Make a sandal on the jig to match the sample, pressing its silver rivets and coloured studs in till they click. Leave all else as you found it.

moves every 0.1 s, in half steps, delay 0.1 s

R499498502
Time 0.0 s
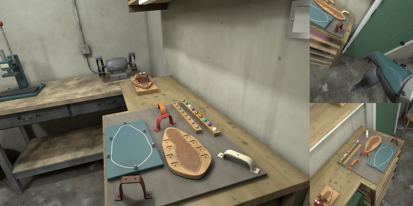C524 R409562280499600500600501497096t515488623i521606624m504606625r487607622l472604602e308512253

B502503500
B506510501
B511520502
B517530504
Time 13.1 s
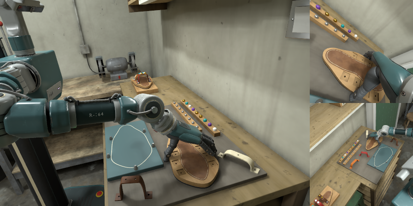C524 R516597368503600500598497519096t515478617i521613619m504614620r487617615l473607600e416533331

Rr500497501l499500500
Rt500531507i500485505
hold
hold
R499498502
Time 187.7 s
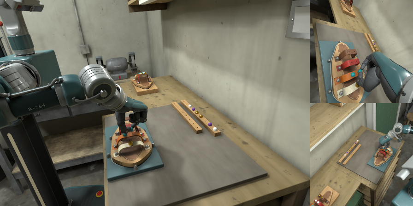C524 R474578380501600500553500585002t518533607i518556609m506545563r490543557l478541551e391531321

R498500503
R498504503
R499508502
R497508501
R497508501
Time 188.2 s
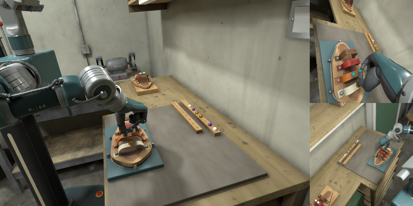C524 R474579380501600500553500585002t518533607i518556609m506545563r490543557l478541551e391531321

R498508503
R498506503
hold
hold
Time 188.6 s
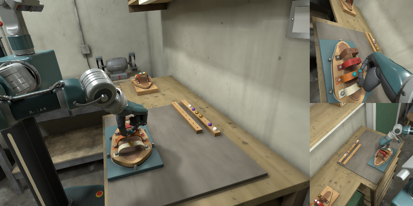C524 R474580380501600500553500585003t517533607i518557609m506545563r490543557l478541551e391532321

hold
R499502502t501503498i501497498
Rt501500500i500499500
Rt500499500i500501500
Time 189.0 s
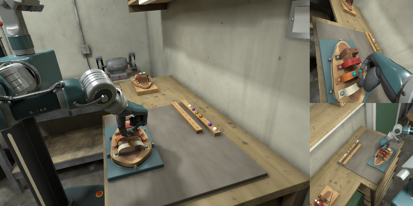C524 R474581380501600500553500585003t517533607i518557609m506545563r490543557l478541551e391532321

Rt500498500i500502500
R499494502t500497500i500503500
R499488502t500504499i500499499m500499511r500497509l501498509
R499488502i500499499
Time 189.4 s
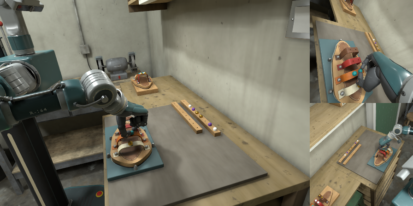C524 R474581379500600500553500585006t518531607i518559609m506545563r490543557l478541551e391532321

hold
Rt500503500l500500502
Rm500500501r500500501
Rt500502500
Rt500502500
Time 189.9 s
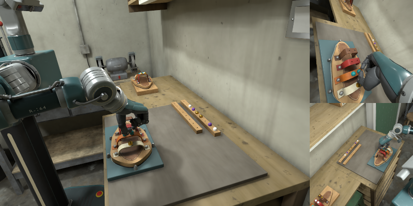C524 R474579379501600500553500585000t518538606i518558608m507544574r490540566l478539560e391531321

Rt500503500
R499500502t500503500
R499506502t500504500
R497512501t500499500i500499500
R497516501t501509494i502489494m500500499r500500498l501500498
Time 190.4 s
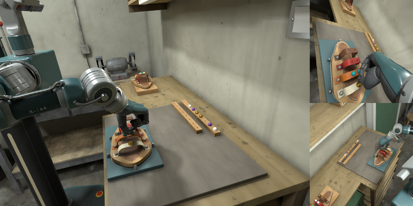C524 R474580379501600500553500585000t518542605i518558608m507544574r490540566l478539560e391531321

R497522501t503517488i504480487m500500497r500500497l501500497
R497526501i504482488r500500497
R496528499t502513493i503484491m500500497r500500497l500500497
R496530499i503484491m500500497r500500497
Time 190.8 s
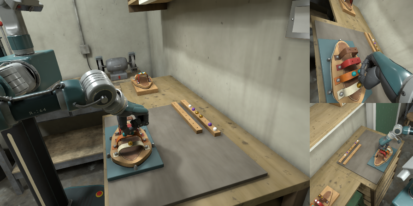C524 R474581380502600500553499585000t518545602i519556605m507544571r490540563l479539557e391532321

Rt503514493m500500497r500500497l500500498
Rt503514492i503483490m500500497r500501498l500501498
Rm500500497r500501498
Rt503515491i503482489l500501498
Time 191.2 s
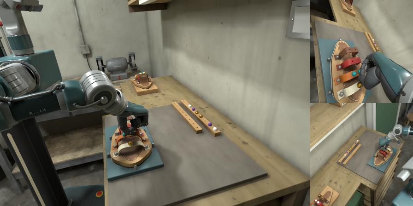C524 R474581380502600500553499585000t518545602i519556605m507544567r490540560l479540554e391532321

R502500501500500500500m500501498r500501499
Rt503516491i503481489r500501499
Rt504518488i504482488r500501499
Rt504519487i504481487m500500499
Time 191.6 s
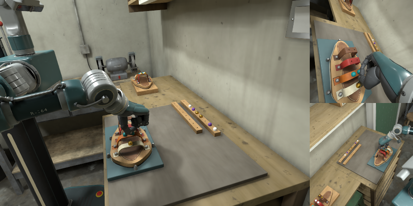C524 R475581380502600501553499585000t518544603i520554606m507545565r490541558l478541553e391532321

Rt504519486i504481486r499501499
R499498502t504516488i504484488m500500497r500501498l500501498
Rt503512491i503488491r500501497
Rt502508494i502492494m500501497l500501498
Rt501503497i501496497m500501497r500501498l500501498
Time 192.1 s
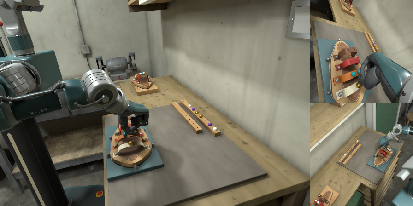C524 R475581380502600500553499585000t517544604i519553606m507545562r490543556l478542551e392532321

Rt501498500i501501500r499501498
R496500502t500496501i500503501m500500499
R496504502t500492502i500506502m500499505r500500503l501498503
R496506502t499487503i499510502m500496509r500497509l501497507
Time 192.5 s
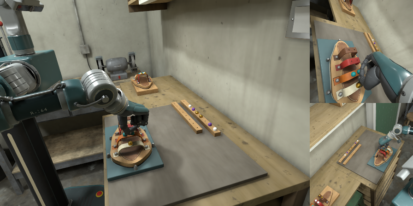C524 R475581380502600500553499585000t518542603i520555606m507546559r490543554l478543549e391532321

Rt500486503i499510501m500498512r500497507l501497508
R497504501t500488503i499506500r500499504l500499504
Rt500492503i499502500m499501506r500500502l500500502
Rt500498502i499499500r500500502l501500502
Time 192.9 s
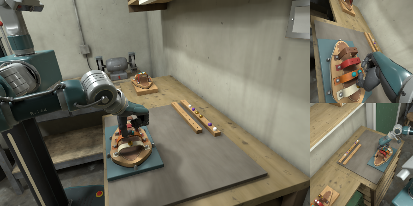C524 R474581380502600500553499585010t517529605i518566608m507543572r490541562l478539557e391532321

R498496503t500501500r500500502l501500502
R498488503t500502500r500500502
R499472502t500502500r500500502l500500501
R507464504l500500501
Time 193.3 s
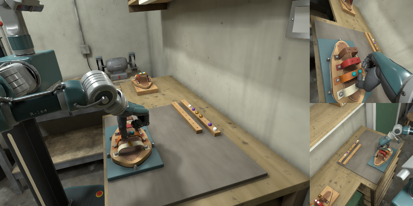C524 R474581380502600500553499585011t517528607i518565608m506543574r490541564l479539559e391532321

R523468508500504500500t500501500
R549480514500512500500
R576498520500522500500
R594512522500530500500
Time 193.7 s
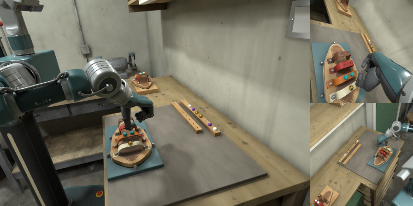C524 R480574381502600501557499582010t517529607i518565608m506543574r490541565l478539560e396529322

R601518525500534500500e575474536
R603516526500536500500
R604514525499538497500
R604516525499538497500
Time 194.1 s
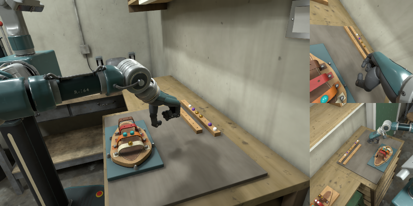C524 R502578386500600500575499566010t517529607i518565608m506543574r490541565l478539560e413524330

R604516525499536497500
R603518526499536497500e580494571
R603518526501538498500e576492580
R597516524501534498500
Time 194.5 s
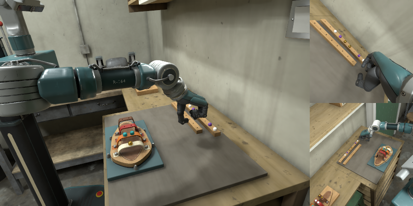C524 R525582391501600500590499544010t517529607i518565608m506543574r490541565l478539560e430523344

R583518520498524499500
R560524514498514499500
R530528509t500501500
R509526501499502497500
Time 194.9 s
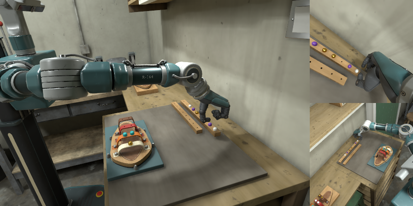C524 R544587395500600500597500526010t517529607i518565608m506543574r490541565l478539560e444525360

R498512499
hold
hold
hold
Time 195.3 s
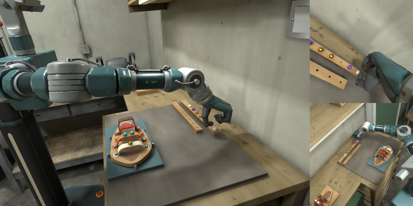C524 R545590395501600500597499525009t517530607i518565608m506543574r490541565l478539560e444527362

R498506503
R499514504
R501518503
R499518502
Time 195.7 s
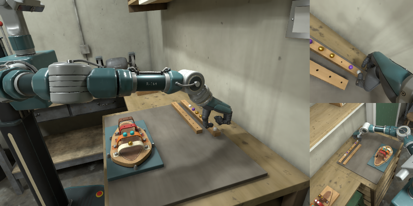C524 R545593395501600500597499525009t517530607i518565608m506543574r490541565l478539560e445528362

R496516502
R496510502
R496504502
hold
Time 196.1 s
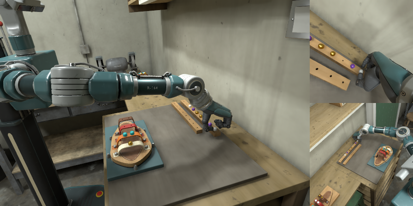C524 R546596395501600500597499525009t517530607i518565608m506543574r490541565l478539560e445530362

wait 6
Rt500504500i500496500
R497498501
Ri500496500
Rt500497500i501495500
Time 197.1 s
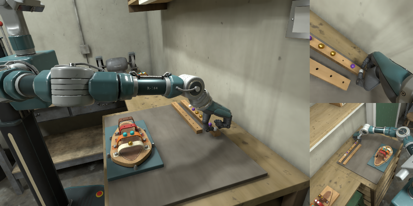C524 R545596395501600500597499525005t517533607i518563608m506543574r490541565l478539560e445530362

hold
R496498502i501495500
R496494502i500495500
R496490502i500495500
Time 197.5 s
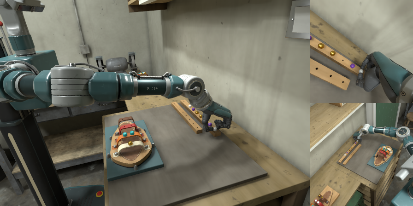C524 R545596395501600500597499525005t517530607i519558608m506543574r490541565l478539560e445530362

R496486502t500502499i500499499
R496482502t501505498i501498497m500500498r500500498l501500498
R496474502t501508497i501495496m500500497r500500497
R492466502m500500497r500500497l501500497e498482499
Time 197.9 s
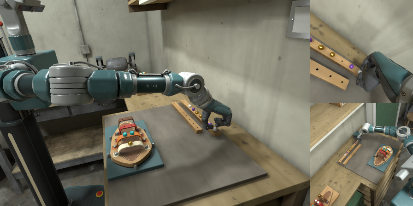C524 R545593395501600500597499525002t518532606i519555607m506543574r490541565l479539559e445529362

R471462500500498500500t500502502i500498502m500500502r500500502l500500502e483472479
R446462497500494500500t499502502e467470456
R420470494500490500500t499502502r500500503l500500502
R405476491499488502500t500504500i500499500
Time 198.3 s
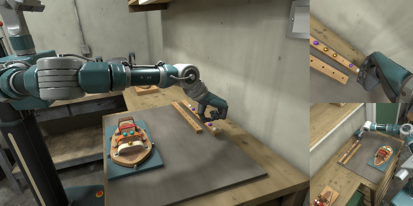C524 R540586395501600500596499527000t518537606i519552608m506543573r490540565l479539559e440523356

R399480492499486502500t500505500
R398480494499486502500t500501499i500498499e433488438
R398478494501486503500t500502498i500497498m500501498r500500498l500500498e430490443
R398478494501484503500m500500497r500500497l500500497
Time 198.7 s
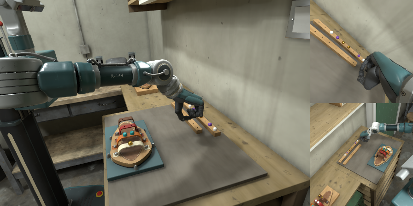C524 R518581393501600499593499536000t517540607i519552608m506543574r490540566l479539560e426519341

R396480493499484502500m500500497r500500497
R396480493499486502500m500500497r500500497l501501498
R398480494501486503500r500501498
R399480492501486503500m500500498r500501498l500501499e422520462
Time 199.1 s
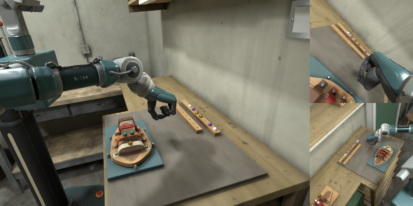C524 R496576391501600499589499546000t517540606i519551608m506543570r490540562l479539557e410521329

R399480492501486503500l500500499
R402480494499486502500
R418488496499490502500
R439500497
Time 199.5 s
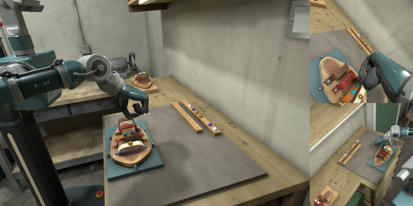C524 R475572389501600500583499555000t517540606i519551608m506543569r490541561l479540555e393527321

R467514499
R488524499
R497518501
R498506503500498500500
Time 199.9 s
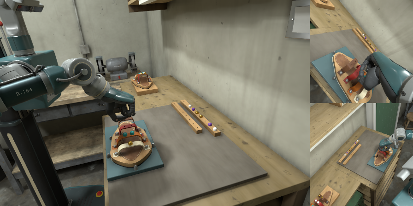C524 R467574388500600500582500557000t517540606i519551608m506543569r490541561l479540555e386531320

hold
Rt501501499
R497496501i501498499
R497482501t500499500i500502500m500500501r500500501l500500501
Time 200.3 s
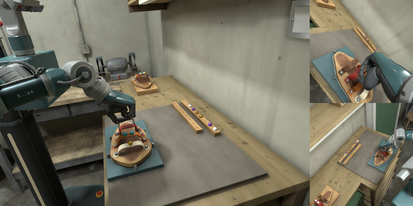C524 R466575388500600500582500557000t517540606i519551608m506543569r490541561l479540555e386531319

R501468503t500494501i499509500m500500502r500499503l500499502
R514466505t500491501i498513500m500500505r500498504l500499504
R533474505500502500500t500491501m500500505
R562492508500506500500t500495500m500500502r500500502e548464515
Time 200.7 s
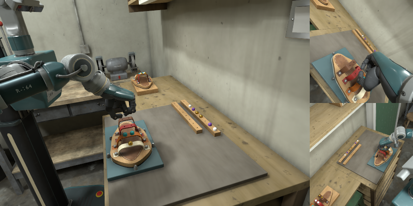C524 R468570388500600500582500557002t518534607i518559608m506543571r490540563l478539557e387530320

R584510511500512500500m500500501
R596518512500514500500r500501501
R599522511500514500500
R600522510499514497500
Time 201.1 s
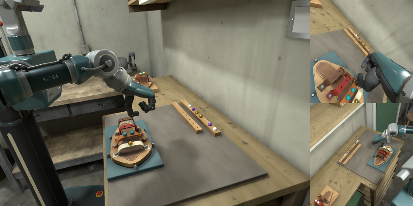C524 R485571390499600500586501551009t518529607i518564608m506543574r490540565l478539559e401522325

R600522510499514497500e576484544
R601520511499516497500e576488549
R600520512499516497500e577496554
R600522512501514498500e573500559
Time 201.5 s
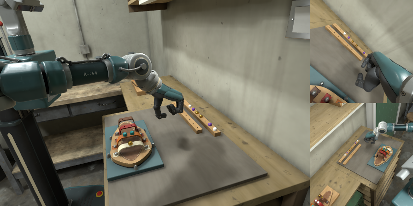C524 R507576392499600500591501542009t518529607i518565608m506543574r490540566l478539559e418518335

R600522510501514498500
R600520510498516499500
R599520511498514499500
R586522512499510497500t500501500
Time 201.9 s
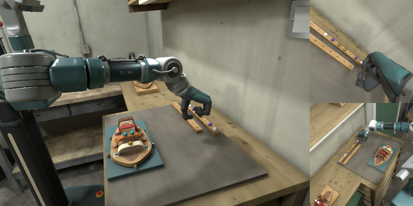C524 R530581394499600500595501531009t518529607i518565608m506543574r490540566l478539559e434519349

R569526508499506497500
R538530504499504497500
R512530501e512516518
R500516500
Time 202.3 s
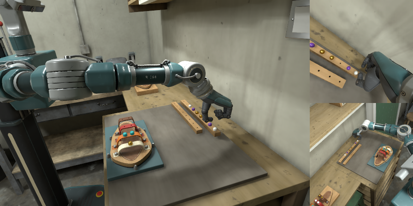C524 R545587396499600500596501526009t518530607i518565608m506543574r490540566l478539559e445526362

R497504501
hold
R496500502500500500500
hold
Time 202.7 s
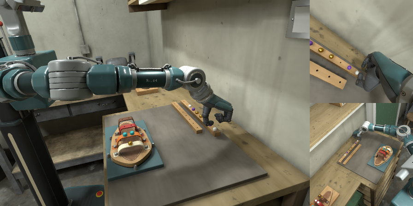C524 R545590395500600500597500526008t518530607i518565608m506543574r490540566l478539559e445527363

hold
R498506503
R498514503
R498520503
R498522503
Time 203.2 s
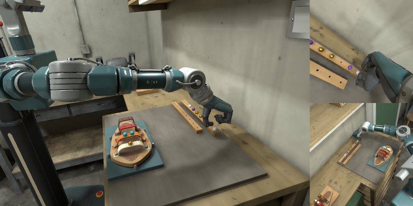C524 R545591395500600500597500526008t518530607i518565608m506543574r490540566l478539559e445527363

R498518503
R498510503
R496504502
hold
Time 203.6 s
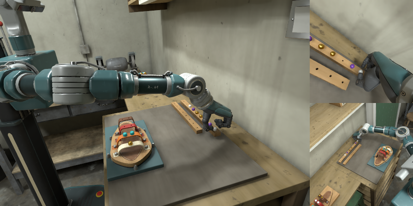C524 R546596395500600500597500526008t518530607i518565608m506543574r490540566l478539559e446530363

hold
hold
Rt500504500i500496500
hold
R499498502i501496500
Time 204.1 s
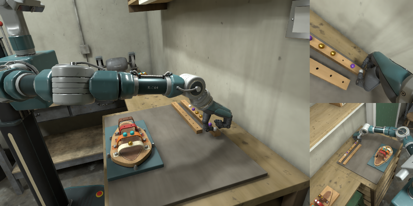C524 R545596395500600500597500526006t518532607i518563608m506543574r490540566l478539559e445530363

Rt500498500i501496500
Ri501496500
Ri500496500
Rt500499500i500496500
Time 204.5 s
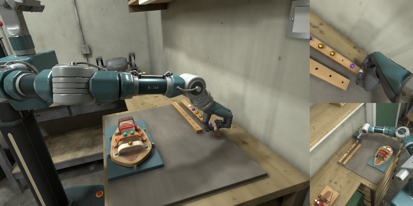C524 R546596395500600500597500526004t518531607i519558608m506543574r490540566l478539559e446530363

Ri500496500
R496496502t500503499i500499499
R496492502t500505498i500497498m500500498r500500498l501500498
R496486502t501505498i501497497m500500497r500500497
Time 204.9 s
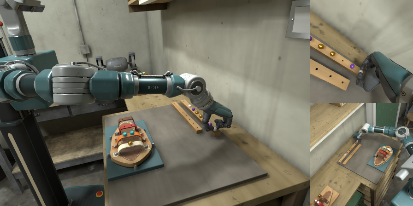C524 R546595395500600500597500526003t518532607i518556608m506543574r490540566l478539559e446530363

R496480502t500504498i501495497m500500497l501500497
R496472502t500502499i501496498m500500497r500500497
R492464502m500500497r500500497l500500498
R469462499500498500500m500500497l500501498
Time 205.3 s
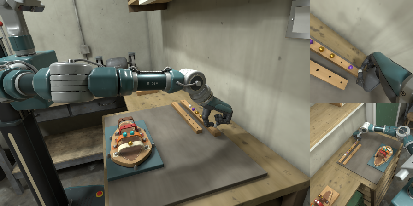C524 R545591396500600500597500526002t518533607i519557608m506543570r490540562l479539556e445528363

R446464495500494500500r499501499e465472452
R421470492500490500500e452468439
R405476494500488500500t500503498m500501499r500501499e441474431
R398480494499486502500t500504498i501495498m500501498r500501498l500501499e435484432
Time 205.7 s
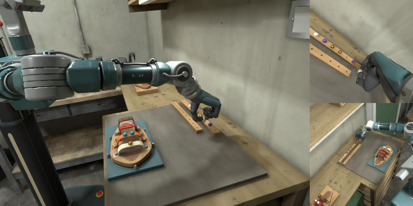C524 R532584394500600500595500531002t518533607i519557608m506543568r490541560l479540554e438521353

R396480493499486502500i501494497m500501498l500501498e433492435
R398480494499486502500t500505497m500500497r500501498e431500439
R398480494499486502500i501493496r500501498l500501498e429502445
R398480494502486501500m500500498r500501498e427508448
